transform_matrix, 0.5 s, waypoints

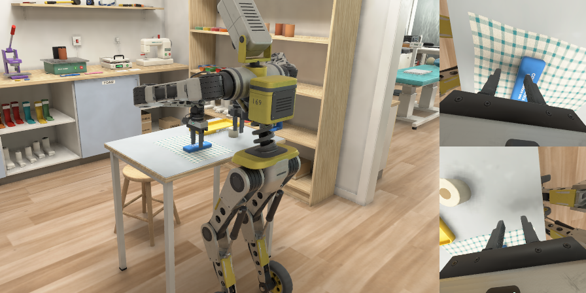R 278 -160 87, 0 0 -100, -100 2 0, 35. L 320 72 50, 0 0 -100, 100 -1 0, 49. Base. Camera -1000 1110 651, 70 -63 -34, -66 -75 3
right matrix: -0.017 -1.000 -0.003 0.278 -1.000 0.017 -0.001 -0.160 0.002 0.003 -1.000 0.087; gripper: 0.035
left matrix: 0.015 1.000 0.003 0.320 1.000 -0.015 -0.002 0.072 -0.002 0.003 -1.000 0.050; gripper: 0.049
base: 0.000 0.000 0.000

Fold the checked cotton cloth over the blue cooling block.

right matrix: -0.018 -1.000 -0.003 0.233 -1.000 0.018 0.001 -0.068 0.000 0.003 -1.000 0.045
left matrix: 0.015 1.000 -0.001 0.236 1.000 -0.015 -0.002 0.145 -0.002 -0.001 -1.000 0.046; gripper: 0.035
